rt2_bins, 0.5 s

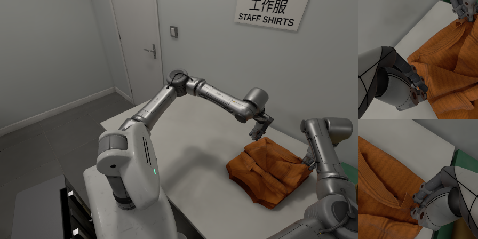R 782 -135 128, -45 0 -89, 89 0 -45, 0, tips 19 50 131, 27 63 136, 7 60 136, -11 53 132. L 662 64 196, -22 0 -98, -98 0 22, 0, tips 18 -47 133, 25 -58 135, 6 -55 135, -11 -55 131. Base. Camera 52 -257 792, 40 67 -63, 85 -53 -2

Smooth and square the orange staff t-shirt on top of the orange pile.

0 128 128 128 128 128 128 255 128 128 128 128 128 128 128 128 128 128 128 128 94 124 114 128 115 128 255 128 128 128 128 128 128 128 128 128 128 128 128 128 128 128
